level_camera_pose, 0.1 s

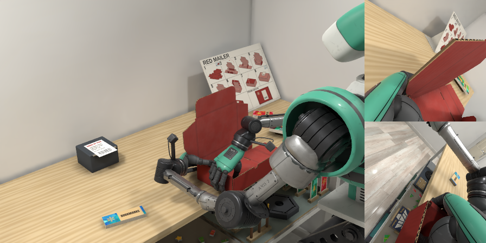R 127 804 1208, -6 99 9, -76 1 -65, 34, tips 15 24 123, 21 72 125, 4 74 125, -12 76 122, -28 75 109. L 71 750 1293, 94 21 27, 32 -25 -91, 83, tips 15 2 124, 21 -96 125, 4 -96 125, -12 -96 121, -28 -97 106. Base. Camera 1644, -1 42 91, 100 3 0
R532701552494599509424501435034t500500500i500500500m500500500r500500500l500500500 L518687573594521527532475409083t500500500i500500500m500500500r500500500l500500500 B500500500

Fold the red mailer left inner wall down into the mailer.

R531701551494599509424501435015t500506499i500497500m500497500r500499500 L518688573l500499500
